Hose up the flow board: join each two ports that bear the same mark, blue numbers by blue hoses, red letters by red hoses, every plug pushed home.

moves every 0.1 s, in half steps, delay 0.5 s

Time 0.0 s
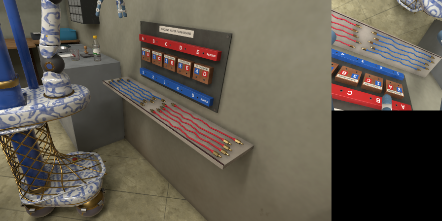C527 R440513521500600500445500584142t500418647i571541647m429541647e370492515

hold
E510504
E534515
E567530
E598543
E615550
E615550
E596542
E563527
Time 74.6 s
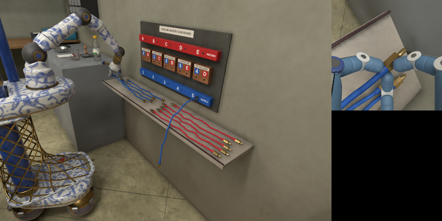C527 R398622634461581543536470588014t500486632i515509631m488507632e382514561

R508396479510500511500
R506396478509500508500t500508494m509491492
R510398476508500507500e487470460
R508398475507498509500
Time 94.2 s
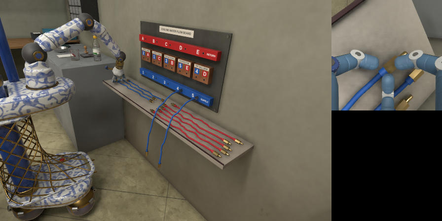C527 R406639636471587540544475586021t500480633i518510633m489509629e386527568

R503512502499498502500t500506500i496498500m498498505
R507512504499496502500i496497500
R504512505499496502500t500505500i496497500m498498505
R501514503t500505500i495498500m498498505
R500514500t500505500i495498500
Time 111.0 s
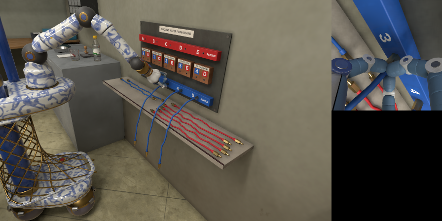C527 R504611551561562550579458455005t500492635i506505628m487511634e405517519

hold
Rm515488488
Rt500507492i500499499m510491491
R498498499t500495497i507503503m502496496
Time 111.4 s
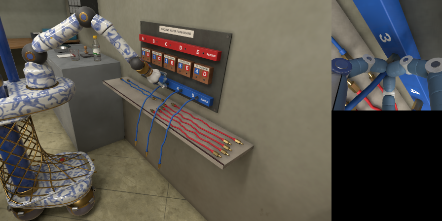C527 R504611551561562550579458455005t500492635i506505628m487511634e405517519

R497494498t500488498i511505504m496499498
R490482494t500488498m495499498
R479470492497498501500m495499499
R455462490492490502500t500497500
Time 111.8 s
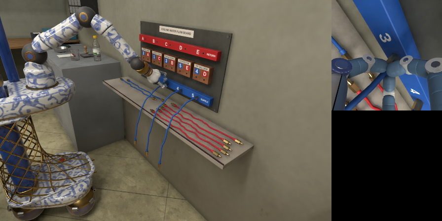C527 R504611551561562550579458455005t500492635i506505628m487511634e405517519

R432458490486480504500m499500500
R415458494481474505500
R407462504480472507500m501500500
R408474523481470505500
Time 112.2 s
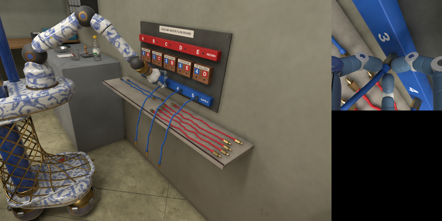C527 R503608551561562550579458455021t500481633i515509632m484510632e403513519

R414486544483470506500
R423498564487472506500
R430506575490474506500e474484520
R435510580490474506500
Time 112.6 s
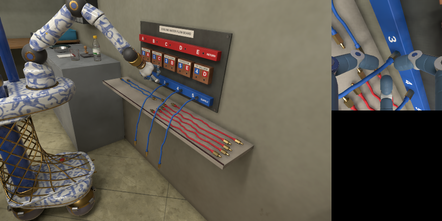C527 R490600549554567551584456470024t500479633i517510632m482510632e395504518

R435510583490474506500
R437510584491476504500
R436510581491476504500
R436510581491476504500
